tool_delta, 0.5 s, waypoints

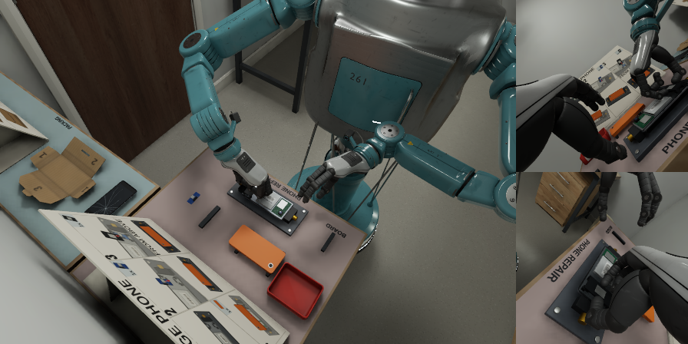R 3 718 452, 1 100 -1, 80 -1 -59, 10, tips 17 27 107, 18 62 108, 6 44 74. L 145 659 408, -55 73 -40, 59 68 43, 72, tips 15 -3 124, 21 -90 125, 4 -90 126. Base. Camera 739, 2 81 58, 100 -2 0

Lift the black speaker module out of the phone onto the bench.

R500499502501500500490t501508497i501495497m500500495 L500500500500500500501t500500500i500500500m500500500 B500500500
